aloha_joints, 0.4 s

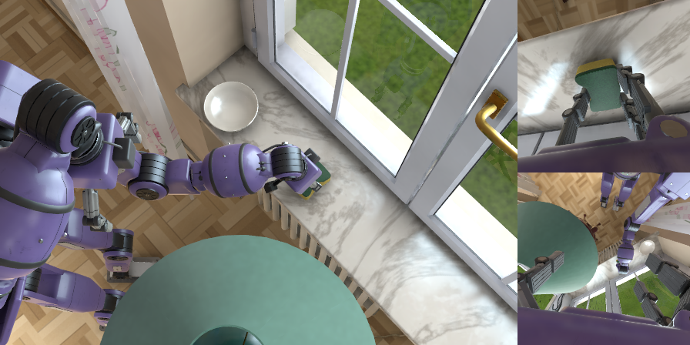R joints 164 56 -98 77 -32 115 -119, 334 -47 1601, 0 0 -100, 0 100 0, 128. L joints 49 -4 20 75 -21 -94 38, 648 210 893, 23 18 -96, -70 72 -3, 51. Torso joints 538. Camera 606 -339 2527, -5 32 -94, 100 5 -4
[0.848, -0.062, 0.356, 1.303, -0.373, -1.643, 0.657, 0.40, 2.857, 0.977, -1.715, 1.340, -0.555, 2.010, -2.075, 1.00, 0.538]

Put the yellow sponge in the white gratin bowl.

[0.752, -0.051, 0.369, 1.457, -0.351, -1.700, 0.583, 0.38, 2.857, 0.975, -1.715, 1.339, -0.556, 2.010, -2.076, 1.00, 0.537]
